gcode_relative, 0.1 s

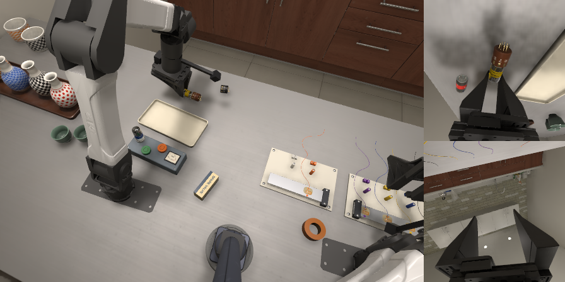R 260 -316 985, 98 17 -13, -17 99 2, 75. L 405 260 863, 4 18 -98, -99 15 -1, 21. Camera -74 15 1446, 49 15 -86, 30 -95 0

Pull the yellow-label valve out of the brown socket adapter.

T1 G91 G1 X1.8 Y6.3 Z-2.5 A0.8 B1.2 C1.8 S75.0
T2 G91 G1 X0.6 Y-0.1 Z0.4 A0.0 B-0.5 C0.0 S18.6
